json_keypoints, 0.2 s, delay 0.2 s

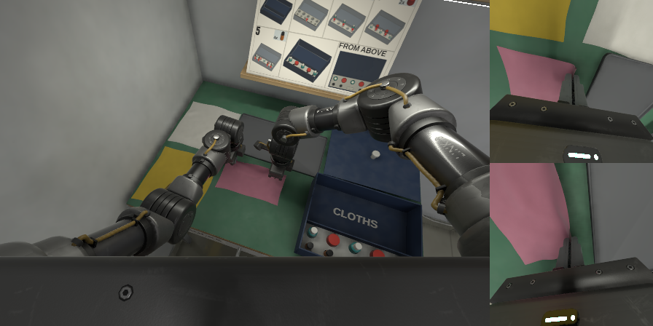R 513 -120 23, 8 -4 -100, 94 -33 9, 2. L 572 44 24, 8 -2 -100, 94 -34 9, 2. Base. Head 0 60. Camera 117 0 783, 50 0 -87, 0 -100 0
{"right": {"points": [503.1, -115.9, 143.0, 502.7, -116.5, 22.5, 523.4, -123.9, 24.5]}, "left": {"points": [561.4, 46.5, 143.6, 581.9, 39.9, 25.0, 561.3, 47.3, 23.1]}, "base": [0.0, 0.0, 0.000], "head": [0.001, 1.046]}

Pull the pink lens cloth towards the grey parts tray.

{"right": {"points": [506.1, -116.9, 142.0, 492.1, -112.7, 20.1, 540.0, -129.7, 24.8]}, "left": {"points": [564.6, 46.4, 143.4, 598.7, 34.9, 26.0, 550.9, 52.0, 21.6]}, "base": [0.2, 0.0, 0.000], "head": [0.003, 1.046]}
